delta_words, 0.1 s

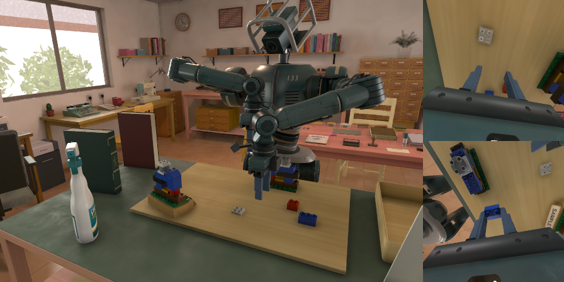R 141 305 928, 0 100 -1, -58 0 -81, 30. L 143 389 740, 0 100 1, 52 -1 85, 50. Base. Camera 474, -1 29 96, 100 3 0

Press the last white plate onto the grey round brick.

R right 44 down 1 away 3 ccw 4 close 30 L left 45 down 12 away 1 tipaway 0 B500500500
